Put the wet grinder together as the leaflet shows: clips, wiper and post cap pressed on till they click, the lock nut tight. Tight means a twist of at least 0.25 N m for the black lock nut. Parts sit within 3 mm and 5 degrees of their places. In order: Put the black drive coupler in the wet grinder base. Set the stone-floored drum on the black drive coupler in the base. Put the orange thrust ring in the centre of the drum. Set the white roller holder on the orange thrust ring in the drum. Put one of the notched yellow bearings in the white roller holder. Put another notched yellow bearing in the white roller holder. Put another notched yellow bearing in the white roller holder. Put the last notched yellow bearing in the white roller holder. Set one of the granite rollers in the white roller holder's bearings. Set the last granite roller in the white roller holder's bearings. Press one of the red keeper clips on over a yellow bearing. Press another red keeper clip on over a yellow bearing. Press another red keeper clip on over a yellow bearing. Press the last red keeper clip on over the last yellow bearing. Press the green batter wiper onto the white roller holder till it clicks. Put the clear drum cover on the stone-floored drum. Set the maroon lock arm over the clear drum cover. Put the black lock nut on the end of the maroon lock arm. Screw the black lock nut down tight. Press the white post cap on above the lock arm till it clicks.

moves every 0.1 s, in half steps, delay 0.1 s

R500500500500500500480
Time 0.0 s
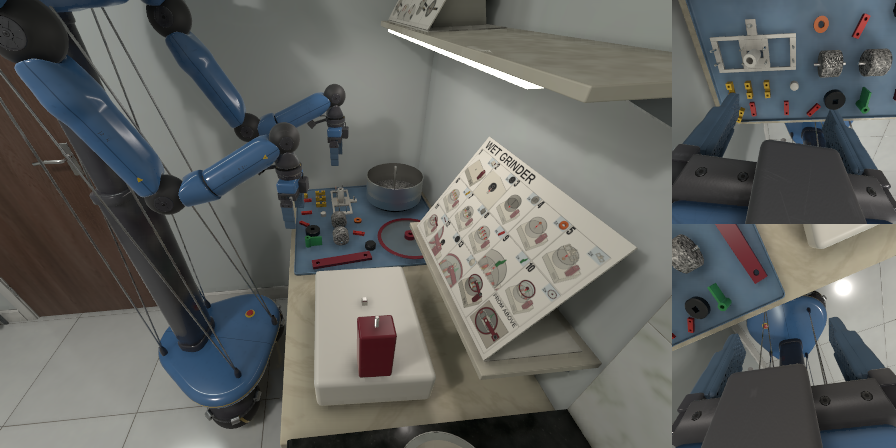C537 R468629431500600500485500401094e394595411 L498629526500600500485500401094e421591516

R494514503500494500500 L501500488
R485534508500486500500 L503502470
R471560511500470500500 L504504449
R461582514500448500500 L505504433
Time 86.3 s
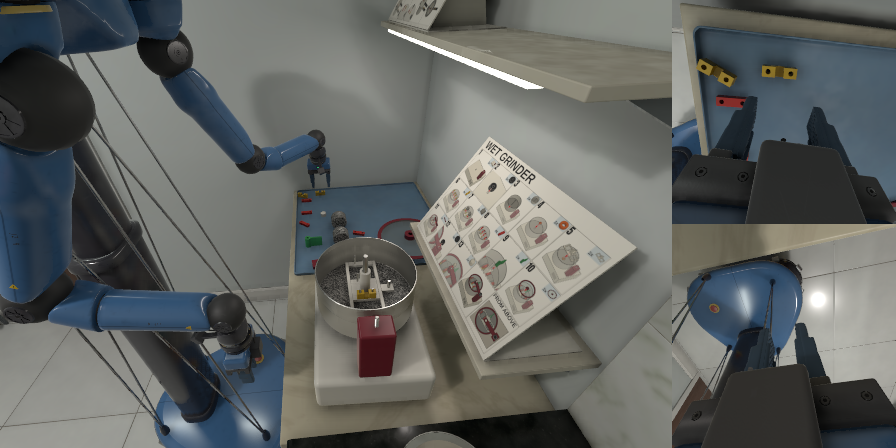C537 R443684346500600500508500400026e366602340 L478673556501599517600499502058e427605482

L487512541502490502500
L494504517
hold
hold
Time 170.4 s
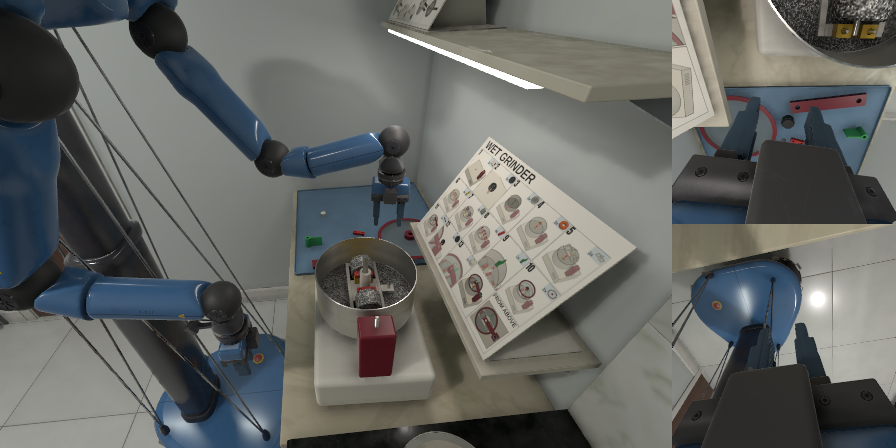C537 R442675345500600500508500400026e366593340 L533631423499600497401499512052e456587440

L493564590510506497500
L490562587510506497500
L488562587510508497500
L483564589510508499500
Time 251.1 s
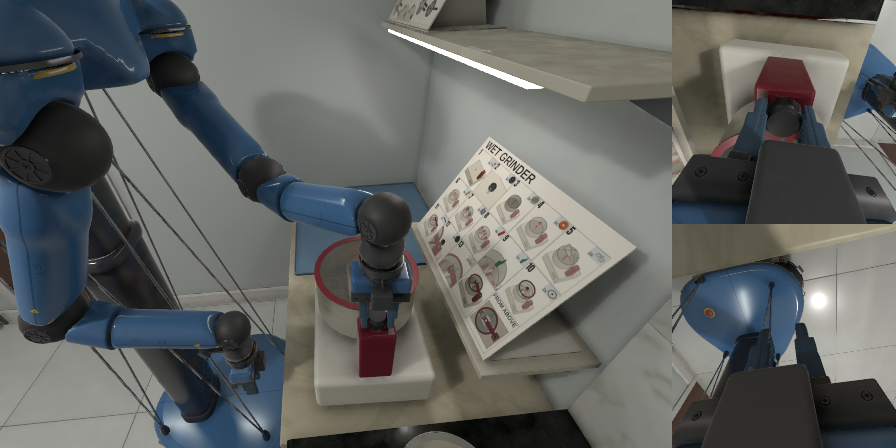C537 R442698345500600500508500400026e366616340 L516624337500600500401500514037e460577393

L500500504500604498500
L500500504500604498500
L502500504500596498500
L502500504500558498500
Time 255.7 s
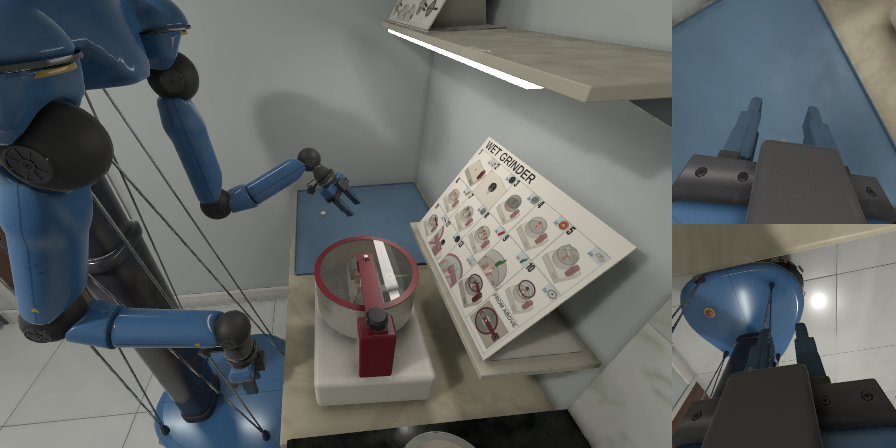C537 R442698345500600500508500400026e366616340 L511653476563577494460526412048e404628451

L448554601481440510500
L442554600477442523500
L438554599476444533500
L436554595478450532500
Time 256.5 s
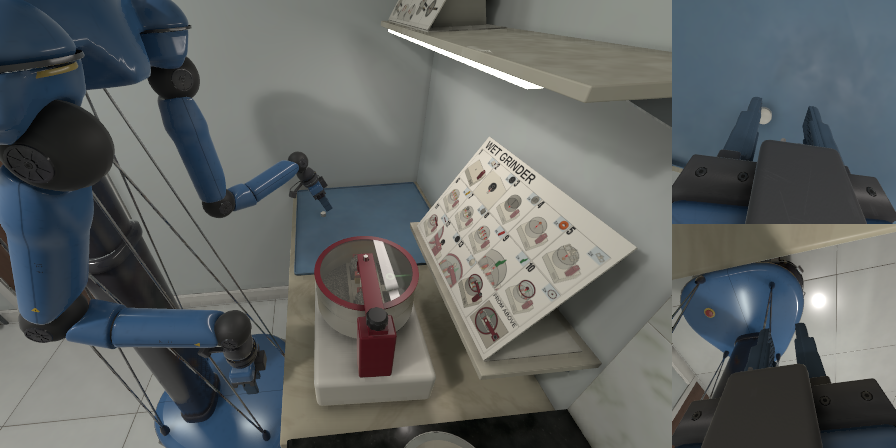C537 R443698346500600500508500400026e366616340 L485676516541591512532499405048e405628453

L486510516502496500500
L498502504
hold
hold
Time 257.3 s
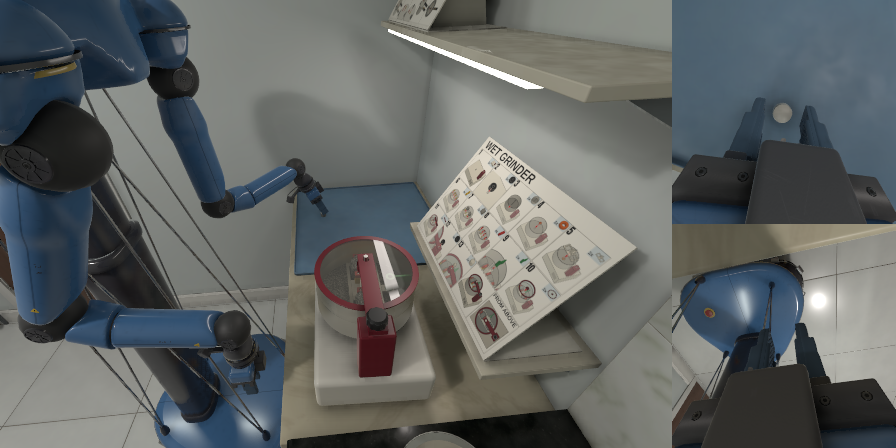C537 R442698345500600500508500400026e366616340 L482684519539591515535500406038e404628453

L502520500
hold
hold
hold
L498500500500500500462
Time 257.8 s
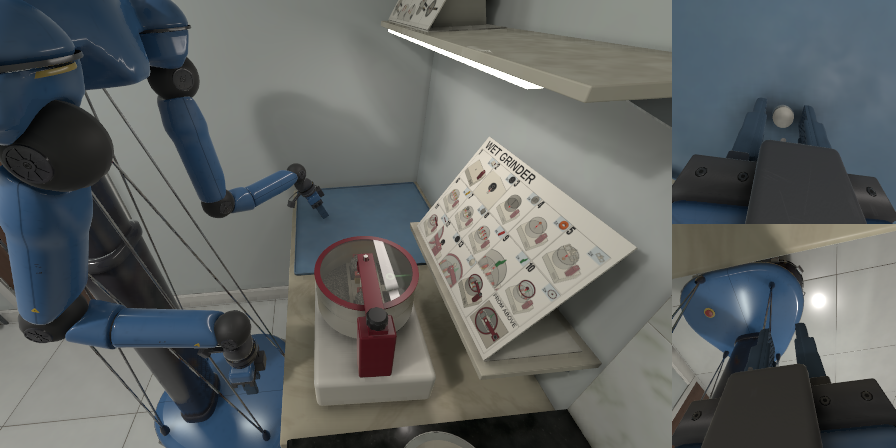C537 R442698345500600500508500400026e366616340 L482688520539591515535500406038e405628453

hold
hold
L500498500
hold
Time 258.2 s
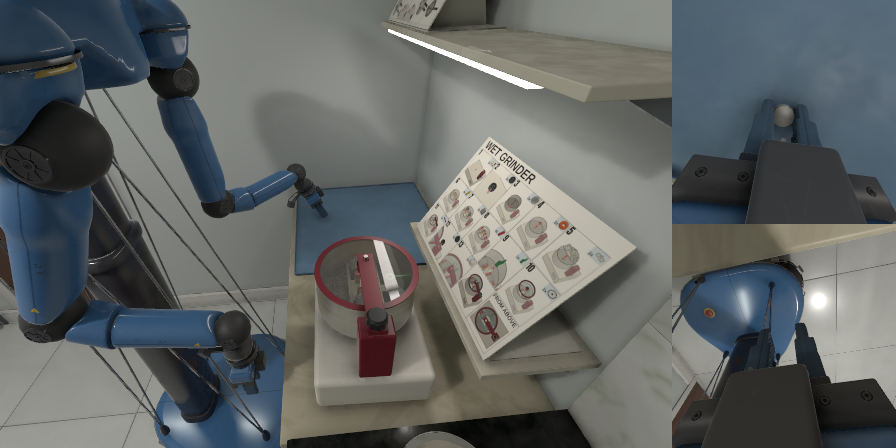C537 R442698345500600500508500400026e366616340 L482688520539591515535500406023e404628453

hold
L507488495
L516468488500502500500
L531450476500506500500
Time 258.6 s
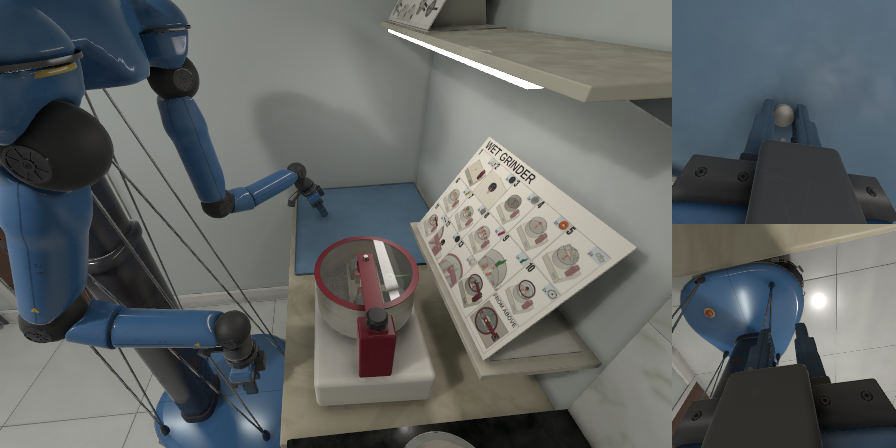C537 R442698345500600500508500400026e366616340 L483685519539591515535500406023e404628453

L549440458500508500500
L565438441500512500500
L573442428500518500500
L572444420498522500500
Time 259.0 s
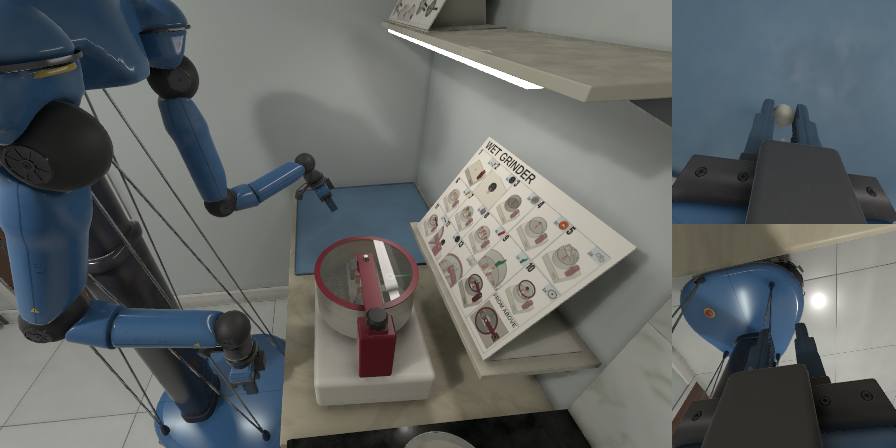C537 R442698345500600500508500400026e366616340 L495672508540591513527501404023e407628454

L569444413498524500500
L565444409498526500500
L559444406498526500500
L554444402500528500500
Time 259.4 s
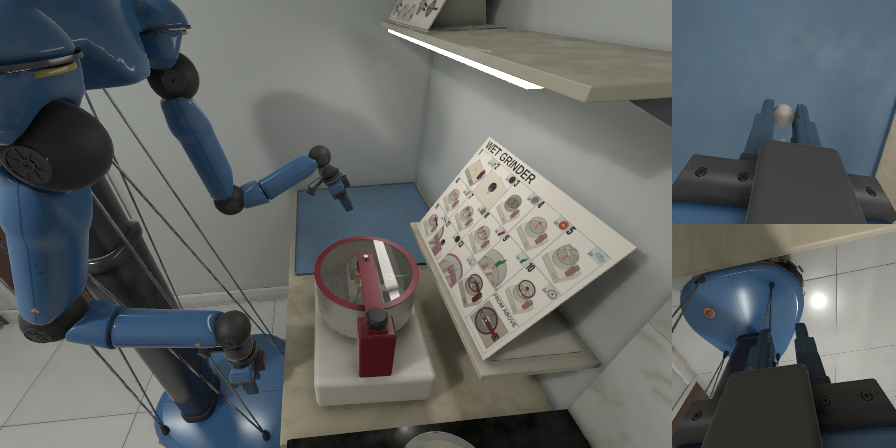C537 R442698345500600500508500400026e366616340 L510660488541591505509501400023e413627456

L548444399500530500500
L542444398498530500500
L539444396498530500500
L533444393498530500500
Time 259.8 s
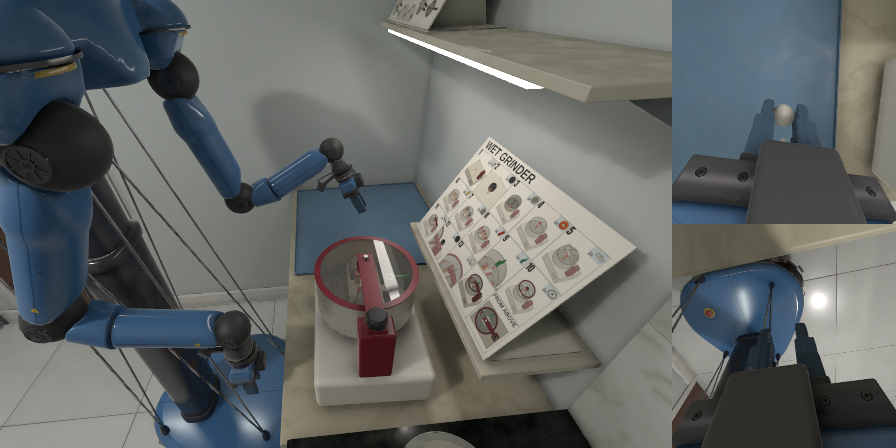C537 R442698345500600500508500400026e366616340 L520647466541591496487501401023e422626455

L525444390498530500500
L519444389500528500500
L515444391500528500500
L509444390498528500500
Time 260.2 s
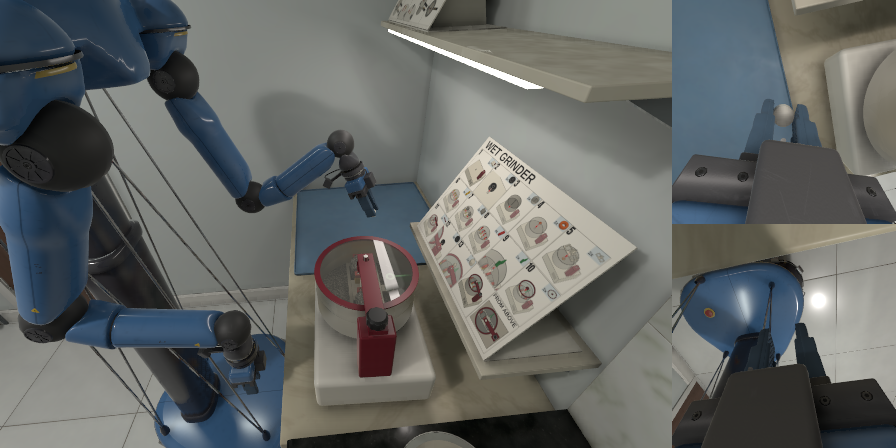C537 R442698345500600500508500400026e366616340 L526635441540591487466501406023e432623451

L503446390498526500500
L497448387500524500500
L491452386500522502500
L485456385500522502500
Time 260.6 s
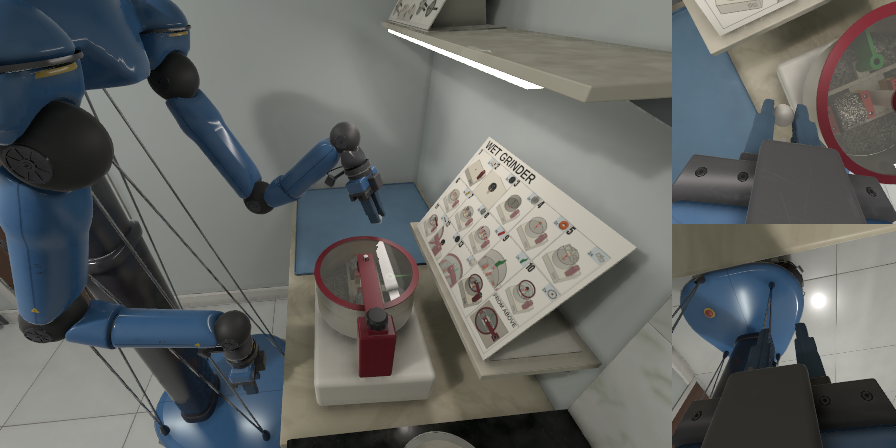C537 R442698345500600500508500400026e366616340 L526623416536591480448501414023e442619443

L479460385498520500500
L475468388498518500500
L470478394500516500500
L470494410500512500500
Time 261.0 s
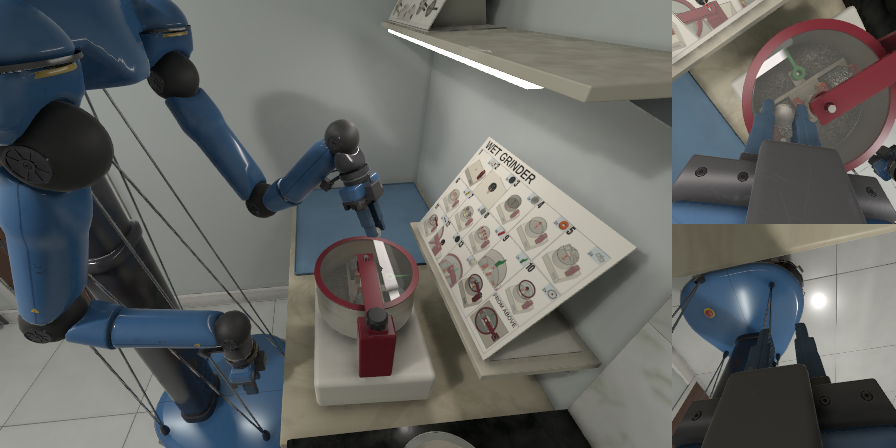C537 R442698345500600500508500400026e366616340 L521615391532591474436501423023e447614432

L476510435498506500500
L485514460498504500500
L494508485
hold
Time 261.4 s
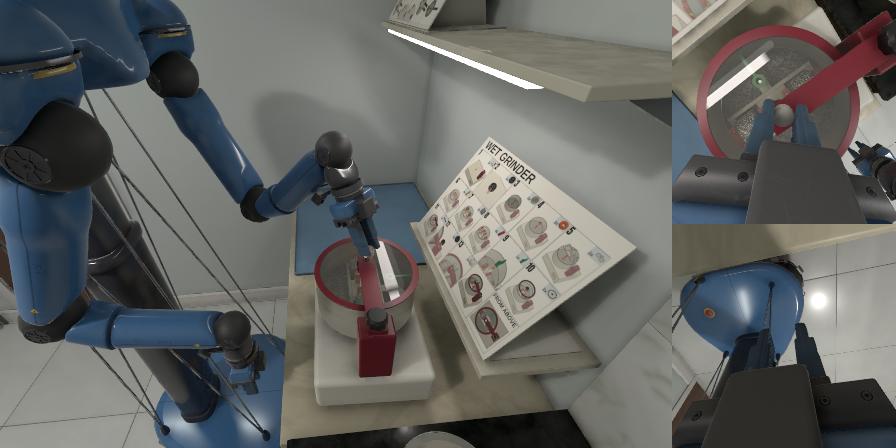C537 R442698345500600500508500400026e366616340 L516617378531591473432501426023e445614426

hold
hold
L496502503
L491506509
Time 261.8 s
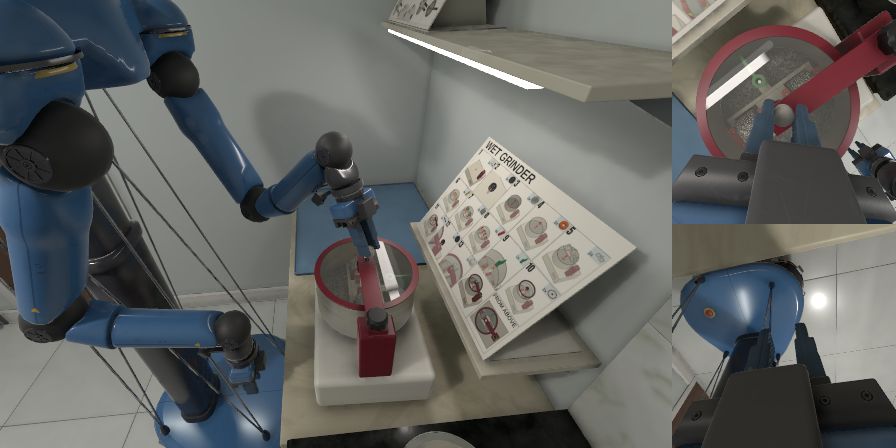C537 R442698345500600500508500400026e366616340 L516617378531591472432501426023e445614426

L493510507498500500500
L498510504
L500514502
L500518500
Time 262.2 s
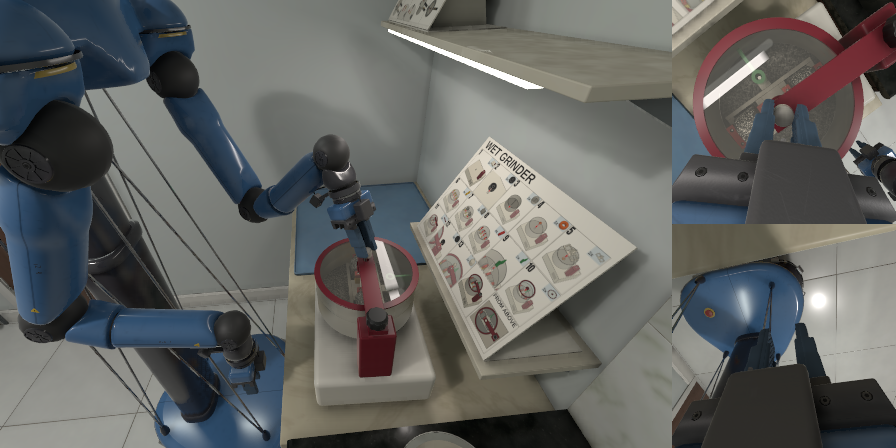C537 R442698345500600500508500400026e366616340 L515619379531591472432500426023e443615427

L500514498
L500510500
L500506500
L500504500
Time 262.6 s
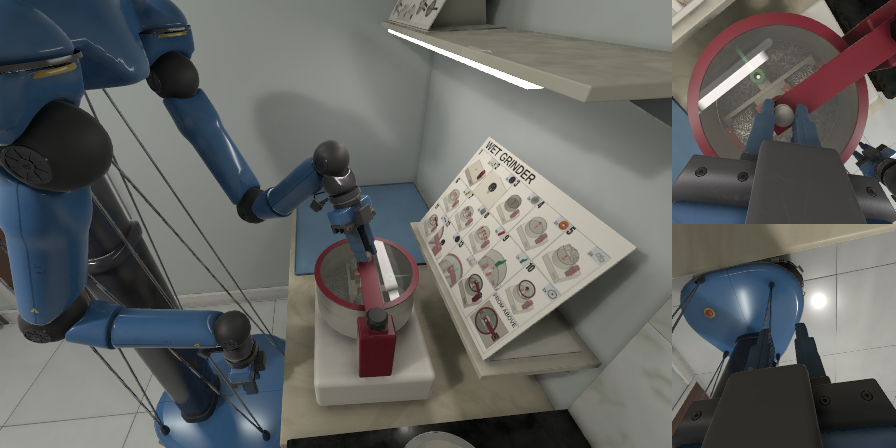C537 R442698345500600500508500400026e366616340 L515622379531591472432500426023e441616428

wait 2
L500510500
L500514500
L500516500
L502518500
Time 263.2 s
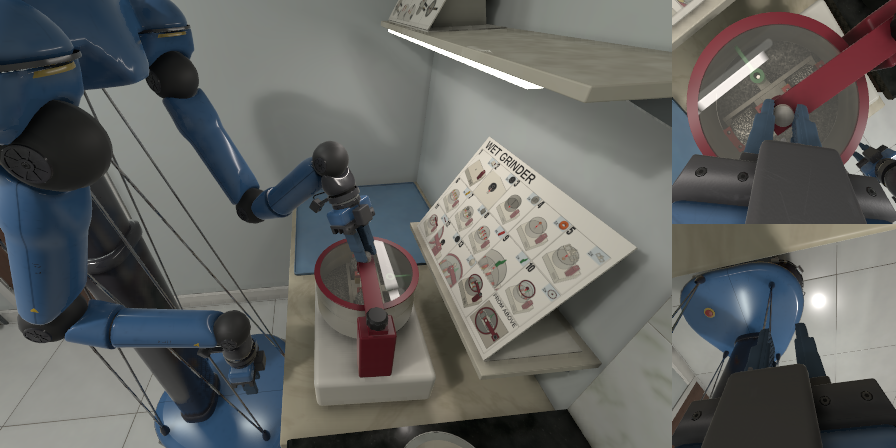C537 R442698345500600500508500400026e366616340 L515622379532590471432500426023e441616428

hold
hold
L502512500
L502506500
hold
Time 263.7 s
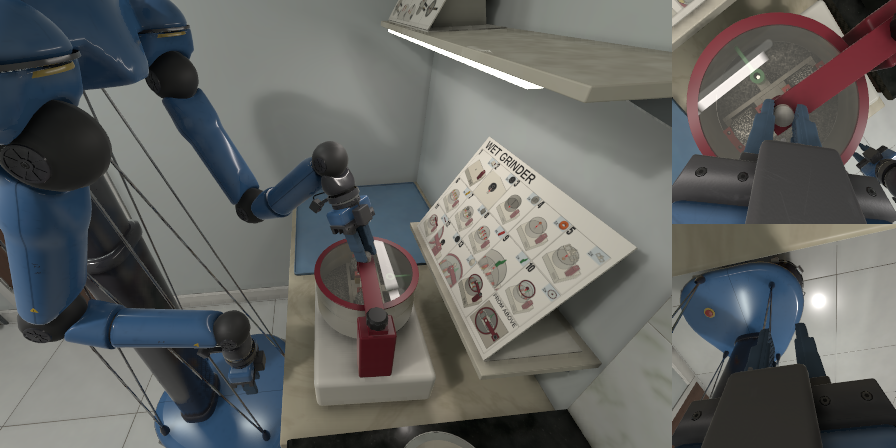C537 R442698345500600500508500400026e366616340 L515622379532590471432500426023e441616429

hold
hold
L500502500502500502513
hold
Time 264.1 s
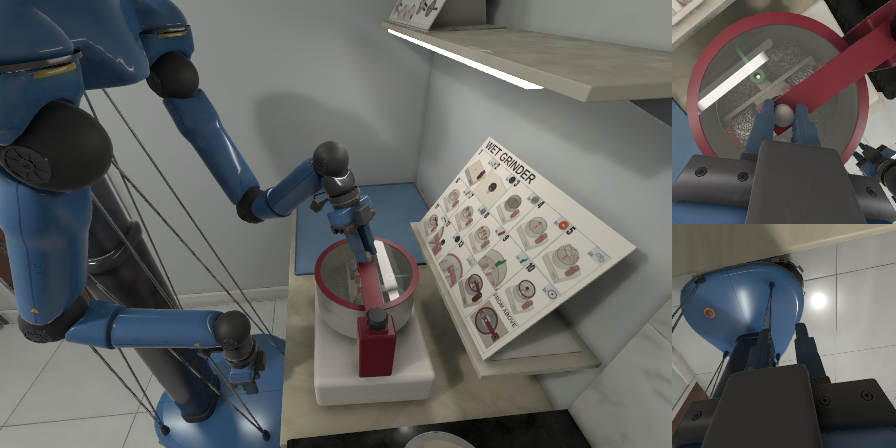C537 R442698345500600500508500400026e366616340 L515622379532590471432500426023e441616428

L502500500
L500500500500500500500
L500500500
hold
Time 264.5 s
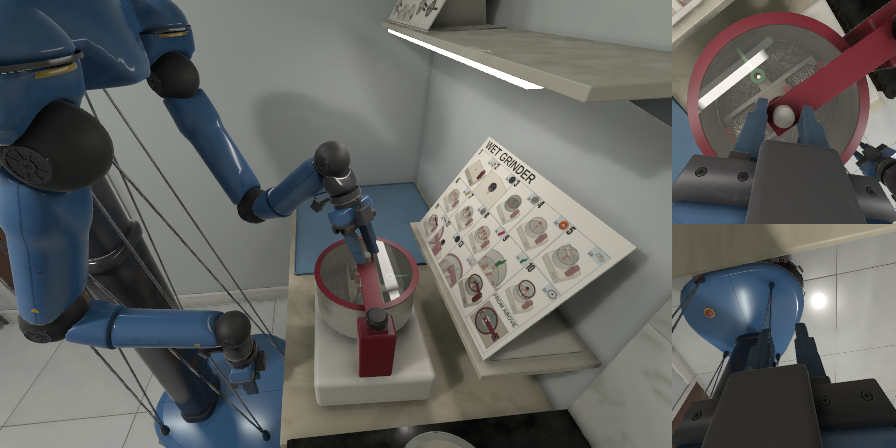C537 R442698345500600500508500400026e366616340 L515622379531591472432500426036e441616428

hold
hold
hold
L493478505498500496500
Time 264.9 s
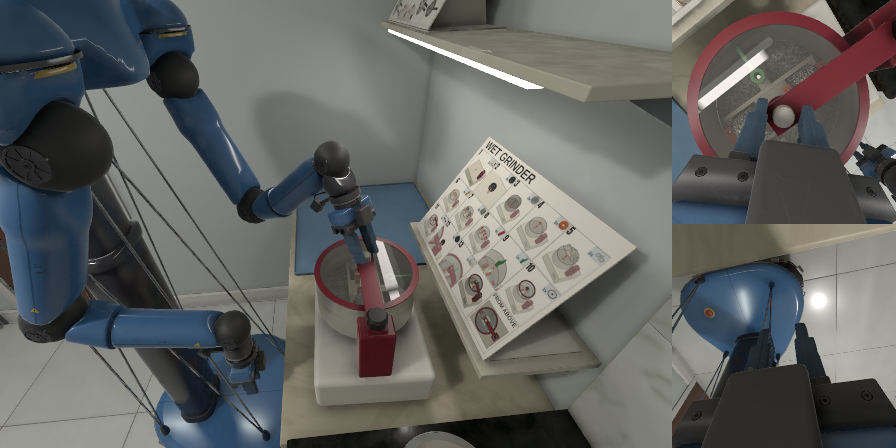C537 R442698345500600500508500400026e366616340 L515622379531591472432500426036e441616428

L487458510493498489500
L478460519485494476500
L468474534478490467500
L449496560484482478500
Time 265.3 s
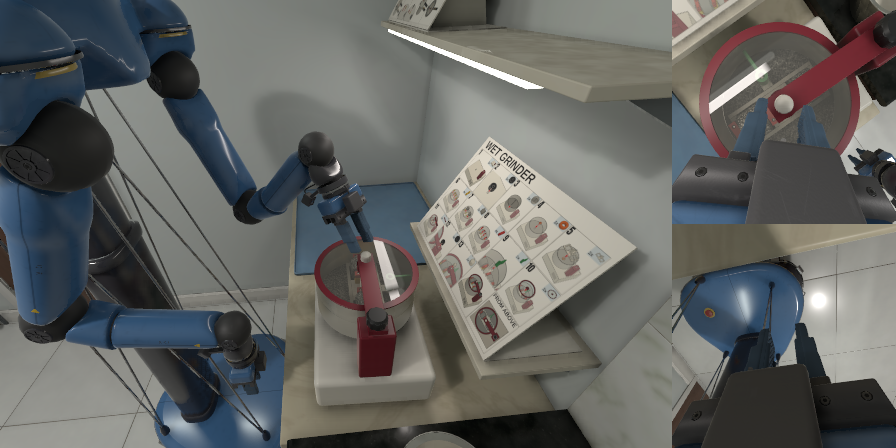C537 R443698345500600500508500400026e366616340 L512615382543583466435503424036e437619431

L434516583493472495500
L436530595496464503500
L444540602495458505500
L449548607495454507500
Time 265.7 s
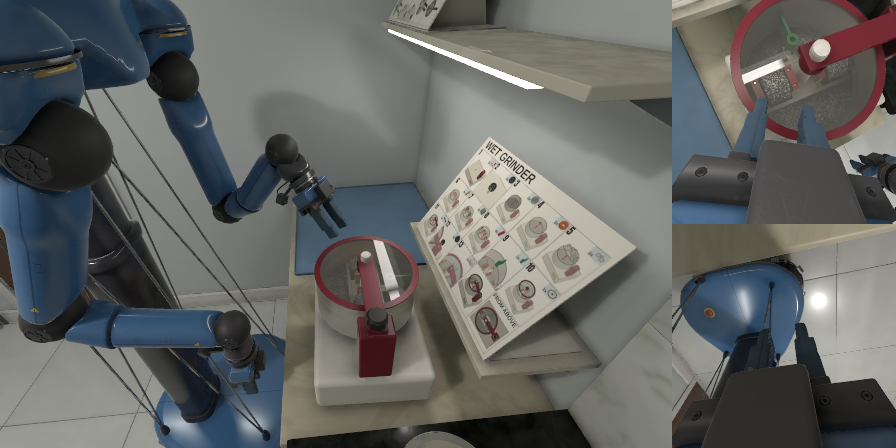C537 R442698346500600500508500400026e366616340 L498619401555579472454500411036e417626443

L455550607499456510500
L466548599506464521500
L475546588510472531500
L484540569510480533500
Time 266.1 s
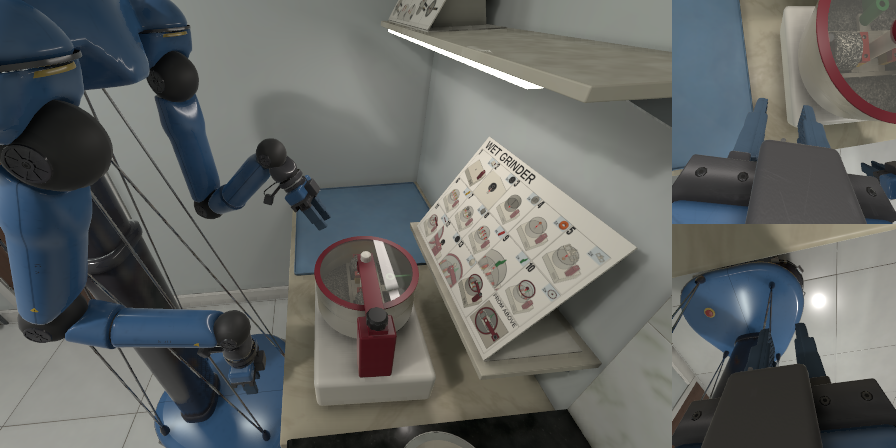C537 R442697346500600500508500400026e366616340 L489629424551585489483497402036e400628452

L490532549509488527500
L495518528504494515500
L497504510502498504500
hold
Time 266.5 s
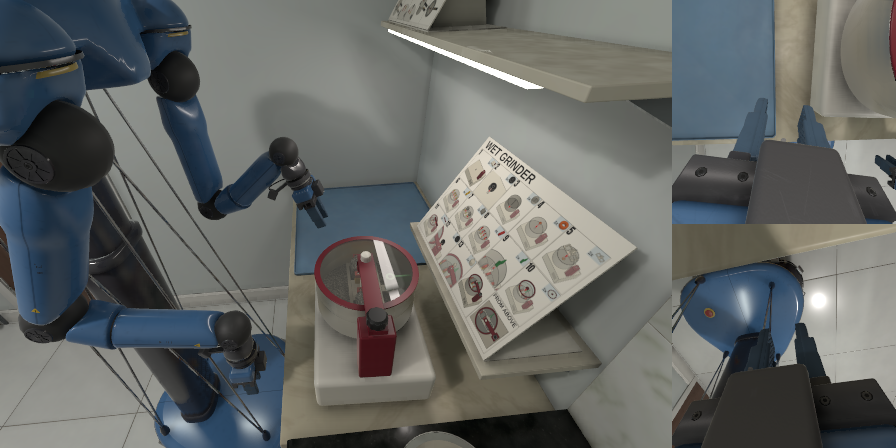C537 R443698345500600500508500400026e366616340 L487635433538593496491499400036e402628451

hold
hold
hold
hold
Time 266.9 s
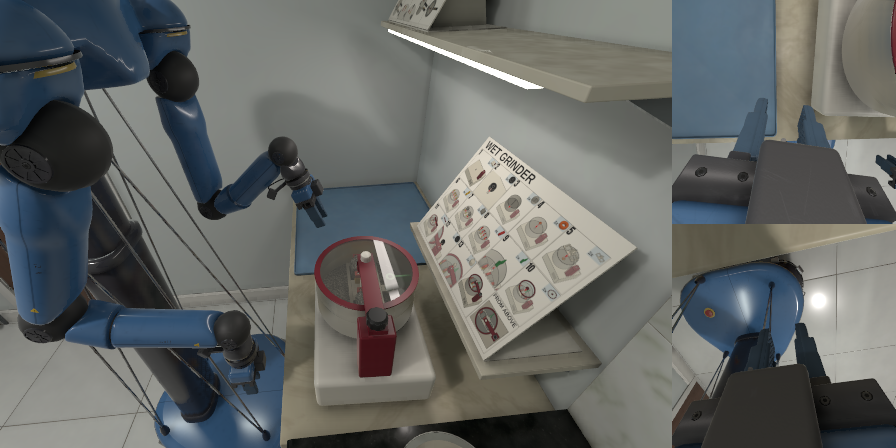C537 R442698345500600500508500400026e366616340 L487635433537593496491500400036e403628451

hold
hold
hold
L500500500
hold
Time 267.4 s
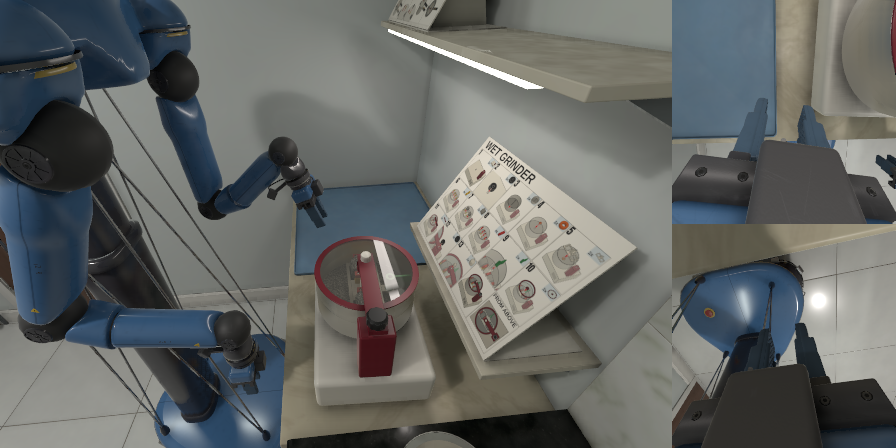C537 R442698345500600500508500400026e366616340 L487635433537593496491500400036e403628451

hold
hold
hold
hold
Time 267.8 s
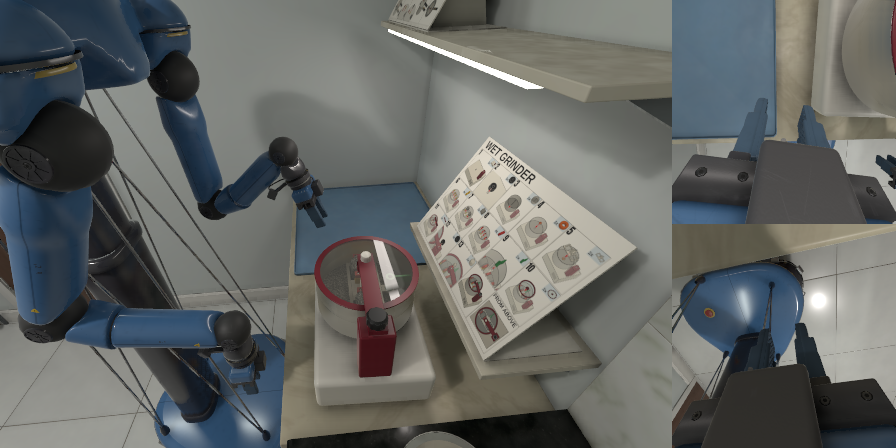C537 R442698345500600500508500400026e366616340 L487635433537593496491500400036e403628451

hold
hold
hold
hold
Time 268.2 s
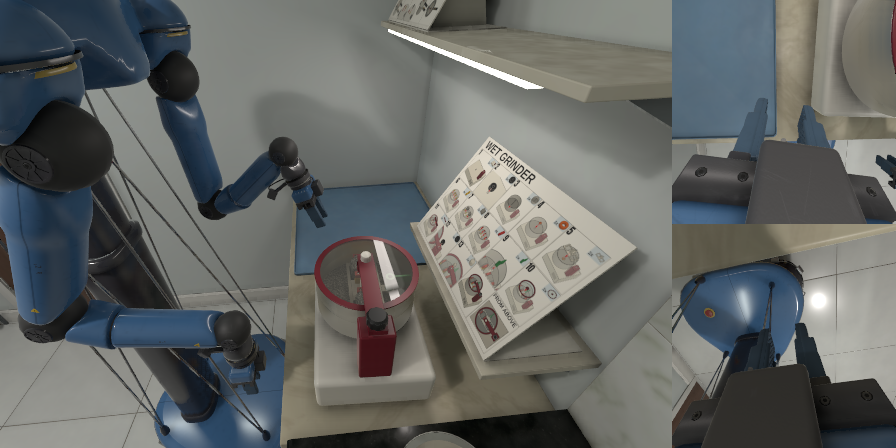C537 R442698345500600500508500400026e366616340 L487635433537593496491500400036e403628451

done
